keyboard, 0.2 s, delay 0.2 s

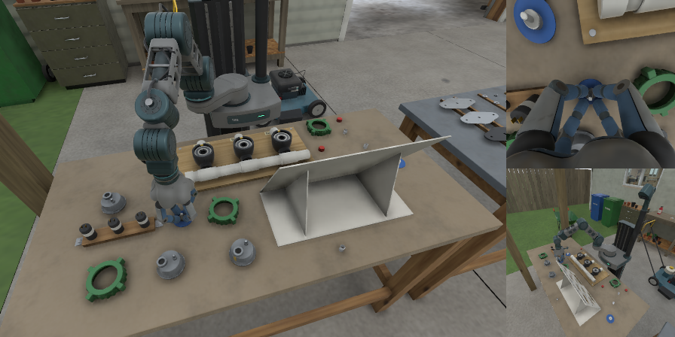R -212 619 421, 0 100 0, 80 0 -60, 18, tips 0 -18 157, 19 0 156, 0 19 156, -18 0 157. Base. Camera 647, -1 72 70, 100 1 0

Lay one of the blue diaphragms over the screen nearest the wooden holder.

> x9 thumb 0 3 0 index -4 0 -2 middle 0 -4 -2 ring 5 0 -2
